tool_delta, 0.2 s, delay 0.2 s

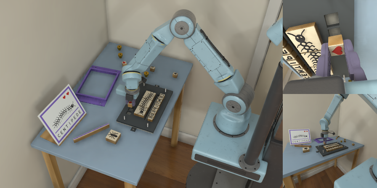R -43 1269 1169, 0 100 0, -93 0 38, 21. Base. Camera 1331, 0 72 70, 100 0 0

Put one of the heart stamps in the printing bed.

R501499516500500500479
